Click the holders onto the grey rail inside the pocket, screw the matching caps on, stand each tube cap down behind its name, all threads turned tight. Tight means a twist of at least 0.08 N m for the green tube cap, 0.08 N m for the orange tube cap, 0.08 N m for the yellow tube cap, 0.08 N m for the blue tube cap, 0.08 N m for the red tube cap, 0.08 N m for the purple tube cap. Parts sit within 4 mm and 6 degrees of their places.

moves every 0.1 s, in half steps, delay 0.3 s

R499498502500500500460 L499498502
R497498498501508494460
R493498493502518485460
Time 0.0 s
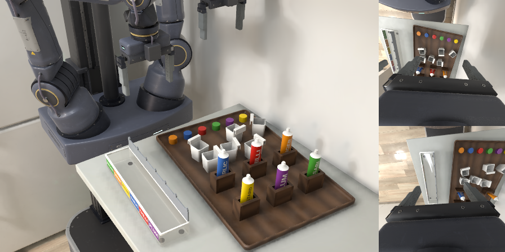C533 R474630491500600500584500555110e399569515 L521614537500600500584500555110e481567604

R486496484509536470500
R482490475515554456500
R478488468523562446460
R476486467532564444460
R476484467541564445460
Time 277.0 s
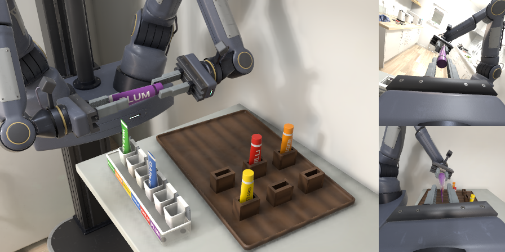C533 R463622462584499555554491416023e398558473 L480621474416500446450462578025e500556538

hold
hold
L499498502500500500510
L499498502500500500509
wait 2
L506498506
L513496513
L531494521501500498500
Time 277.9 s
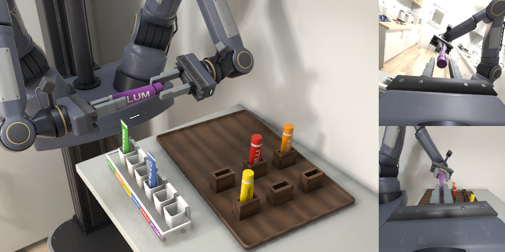C533 R463622462584499554554491416008e398558473 L480621473416500445449462577035e500556539

L552496530504500493500
R503502499495500501500 L571508534509500482500
R510508495481500505500 L581526528517500468500e503496511
R519520488460496511500 L589542524526502457500e496496500
R531530479438492516500 L589550519529502452500e494500491
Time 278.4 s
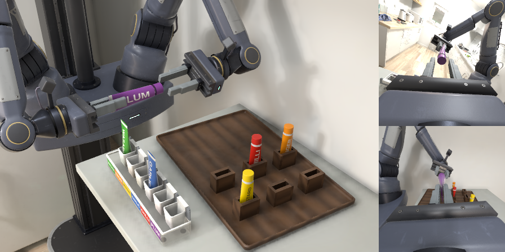C533 R463622462584500555554491416008e398558473 L488621478416504445448462577034e503555543

R538538472425488520500 L592552518528502449500e492504486
R540540468421482522500 L594554520528502449500e491506480
R537540466423476523500 L594552520530500450500e491510473
R538538465426470525500 L594550520531502449500e488512467
R535536465429464527500 L594548520530502450500e488516462
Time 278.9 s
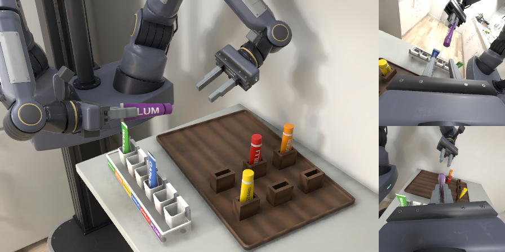C533 R469628458579532553561464429008e400554478 L510632483425545452436468570034e502555542

R535536463430458530500 L599550523531502449500e488522455
R533536461435454533500 L599550523531502449500
R532534463440450536500 L599546523531504449500
R532532463446448539500 L595542521530504450500
R529528464453448542500 L588538521528502454500
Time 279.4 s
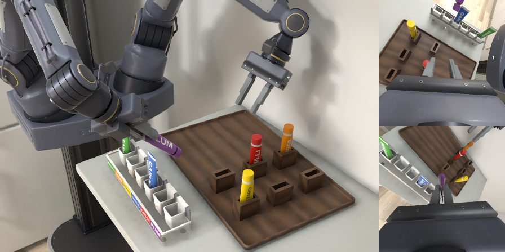C533 R479639448551579534586451483008e413554486 L536645488454584471425482564034e499559533

R523522470463456538500 L570532517523502462500
R518516478474466531500 L549522511516502474500
R508508486485480517500 L526512507508502486500
R500502496494492506500 L509504505504500493500
R497500501
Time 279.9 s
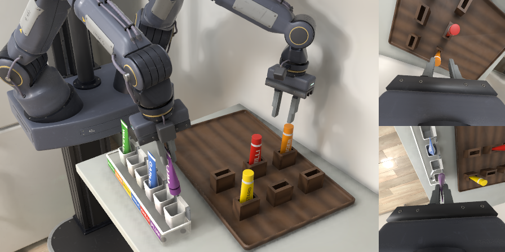C533 R488647438508599506591490541008e435563492 L560656493494600496423498563034e496567521

hold
hold
hold
hold
R496498500 L497498501
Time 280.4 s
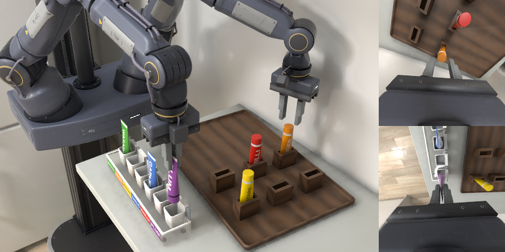C533 R489648436500600500587500550008e439566493 L564658494500600500423500564034e495569519

hold
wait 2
R498516503e510508503 L497516501
R497536505e513512501 L497532501
R498554503e515518495 L497534501
R497560501e515522491 L496524502
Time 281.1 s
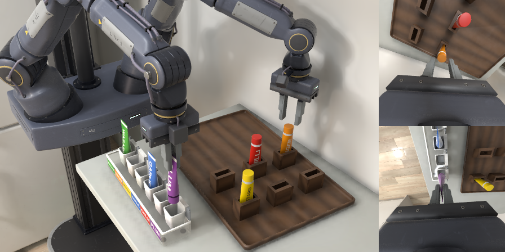C533 R489648436500600500587500549008e439566493 L564658494500600500423500564034e495569519

R497554501499500497500e514520492 L496512502
R496542502
R497528501
R497516501
R497506501
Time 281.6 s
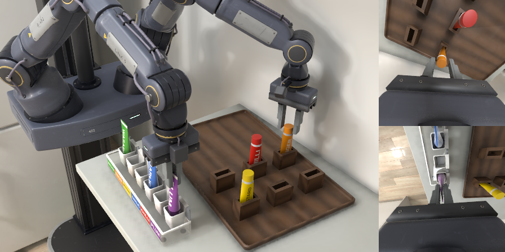C533 R489662436501600500587499549008e443570492 L564665494500600500423500564034e497572517

hold
hold
R499500502500500500518 L499498502500500500488
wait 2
L497500501
hold
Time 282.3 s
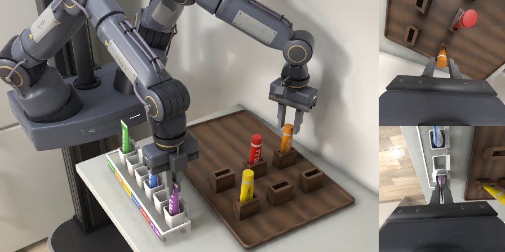C533 R489666436501600500587499550008e444572491 L564665494500600500423500564034e497572517

R497498501
hold
hold
R497490501 L497488501
R497474501 L497468501e492494502
R496450502501502498500 L497440501e488484509
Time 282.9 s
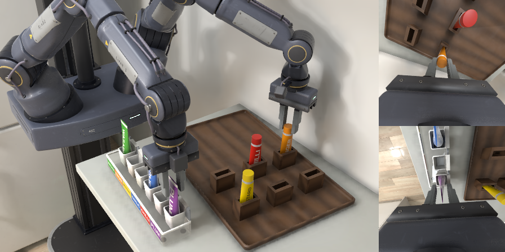C533 R489666436501600500587499550026e444572491 L564665494500600500423500564025e497572517

R493426503503504495500 L497416501e487476518
R484420511511516486500 L495404501499500502500
R471428520523532474500 L491402499498500503500
R461442525534542464500 L475404494495500509500
R457454528543548461500 L453406488487498518500
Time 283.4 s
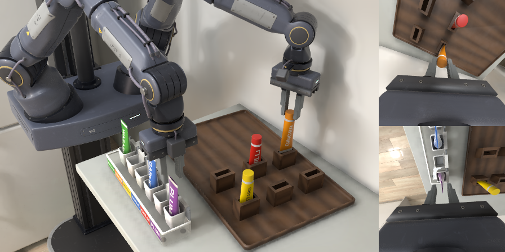C533 R488654436504600502588495547026e440568492 L564651494500600500423500564025e494568519

R456462527549548462500 L425416480479498531500
R457466528551546466500 L400436476473498544500e500466547
R455466528555542468500 L381454469468498553500e498468546
R455464528560540471500 L367470468462498559500e499472548
R453464527563536473500 L361484467460496562500
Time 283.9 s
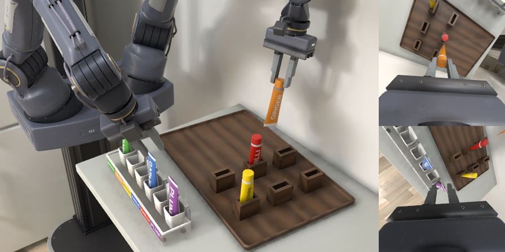C533 R477640444545585529589455495026e414554486 L549626490478596486423492563025e492557533

R453464527567530475500e459506471 L359494466461496563500
R451460526568528476500e468510469 L357496466460498565500
R452460525570522477500 L360498468460498565500
R450460524571516480500 L364498469462498566500
R449462523570510482500 L368498471463498564500e518522467
